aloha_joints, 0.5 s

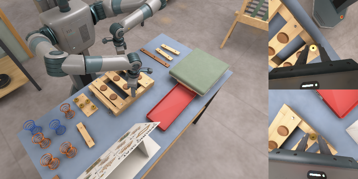R joints 109 10 -111 77 -68 78 27, 667 -3 934, 0 0 -100, 57 -82 0, 41. L joints 109 32 -100 133 102 -80 -23, 423 108 933, 0 0 -100, -86 51 0, 41. Torso joints 612. Base. Camera 1087 -395 1771, -42 39 -82, 70 71 -2
[1.910, 0.565, -1.746, 2.314, 1.784, -1.388, -0.405, 0.32, 1.903, 0.167, -1.939, 1.348, -1.178, 1.360, 0.471, 0.32, 0.612, 0.000, 0.000, 0.000]

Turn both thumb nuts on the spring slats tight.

[2.005, 0.545, -1.856, 2.312, 1.811, -1.292, 0.893, 0.32, 1.827, 0.191, -1.804, 1.351, -1.291, 1.452, -0.811, 0.32, 0.611, 0.000, 0.000, 0.000]
